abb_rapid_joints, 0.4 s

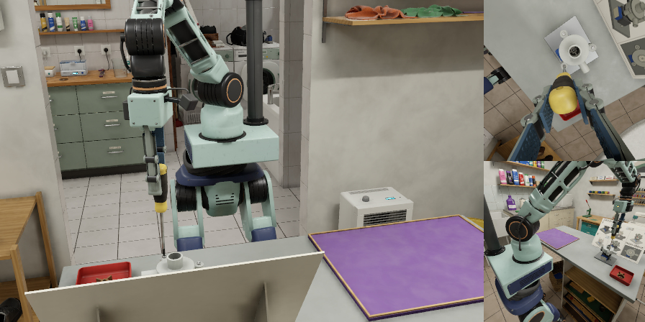R joints 50 38 43 77 -26 75 -78, 544 -227 279, 0 -1 -100, 95 -32 0, 31. Torso joints 400. Base. Camera 1452 -252 636, -92 20 -34, 22 97 -2
MoveAbsJ [50.4,38.1,43.2,77.3,-26.3,74.5,-77.8], vmax, fine, tool0;
g_MoveTo 30.6;
Set_torso [399.6];
Set_base [0.0,0.0,0.0];

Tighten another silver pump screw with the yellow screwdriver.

MoveAbsJ [55.2,41.6,52.3,77.8,-32.6,75.8,-111.3], vmax, fine, tool0;
g_MoveTo 0.0;
Set_base [-0.1,0.0,0.0];
